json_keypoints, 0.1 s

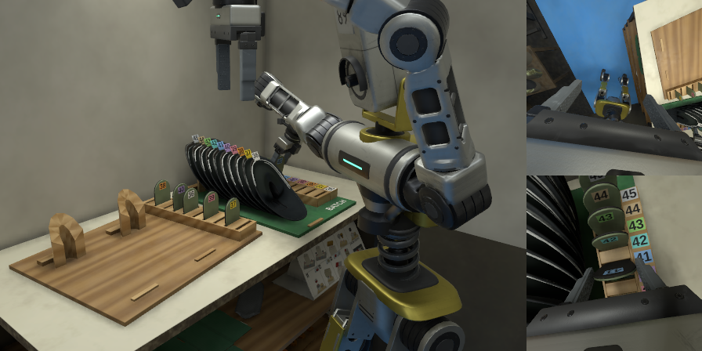R -41 -752 128, 25 -43 -87, -87 -50 0, 72. L 395 85 532, 0 0 -100, 0 -100 0, 110. Base. Camera 618 788 628, -34 -89 -31, -93 36 1
{"right": {"points": [-70.0, -700.8, 232.1, -0.8, -729.3, 127.6, -80.4, -775.1, 127.8]}, "left": {"points": [395.1, 84.7, 651.6, 395.2, 19.5, 531.7, 395.1, 149.5, 531.5]}, "base": [0.0, 0.0, 0.000]}

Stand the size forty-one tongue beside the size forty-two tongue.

{"right": {"points": [-64.7, -709.1, 233.4, -2.9, -735.4, 125.9, -73.7, -776.2, 126.2]}, "left": {"points": [394.9, 84.6, 651.6, 395.0, 19.4, 531.8, 394.9, 149.4, 531.5]}}
